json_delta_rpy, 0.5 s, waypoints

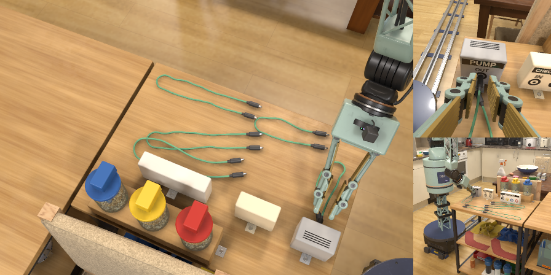R 451 142 826, -32 69 -65, 90 43 1, 22. Base. Camera 379 520 1795, 36 -25 -90, -63 -78 -3

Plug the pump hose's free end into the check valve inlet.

{"arm": {"position": {"x": 61.3, "y": -47.2, "z": 10.8}, "rotation": {"roll": 0.1, "pitch": 0.5, "yaw": 17.6}, "grip": 0.32}, "base": {"forward": 0.1, "left": -0.1, "turn_left": 0.0}}
